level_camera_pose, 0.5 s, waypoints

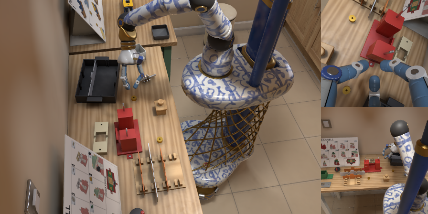R -115 991 928, 3 83 -56, -100 -1 -8, 21, tips 0 -19 147, 16 9 146, -16 9 146. Base. Camera 1183, 1 77 63, 100 -1 0
R471748482503583444400499492021t500500500i500500500m500500500 B500500500

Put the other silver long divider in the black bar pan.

R493753441507582444401500487021t500499499
